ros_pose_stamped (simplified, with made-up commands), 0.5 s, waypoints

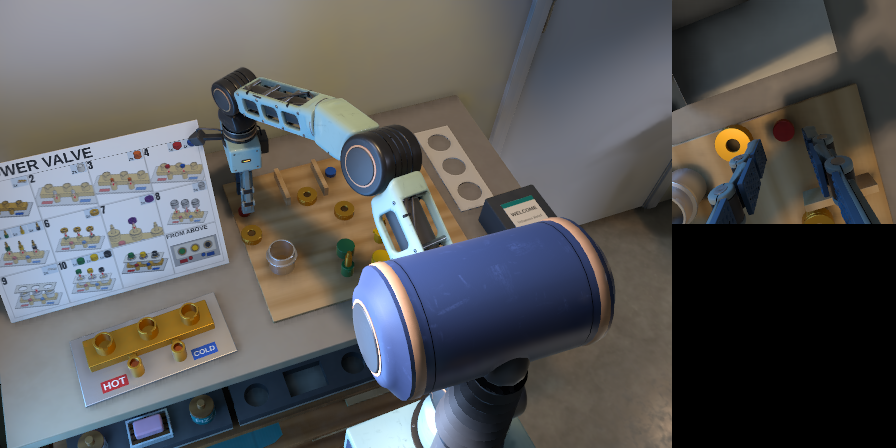R 650 153 73, -1 1 -100, 99 -10 -1, 42. Base. Camera -262 390 1193, 55 -27 -79, -39 -92 5
pose: {position: {x: 0.6495, y: 0.1534, z: 0.0728}, orientation: {x: -0.742, y: -0.670, z: 0.002, w: 0.006}}
gripper: {position: 0.0415}
base: {forward: 0.0000, left: 0.0000, turn_left: 0.000}

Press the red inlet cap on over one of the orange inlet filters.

pose: {position: {x: 0.6497, y: 0.1534, z: 0.0671}, orientation: {x: -0.743, y: -0.670, z: 0.000, w: 0.002}}
base: {forward: 0.0000, left: -0.0001, turn_left: 0.000}
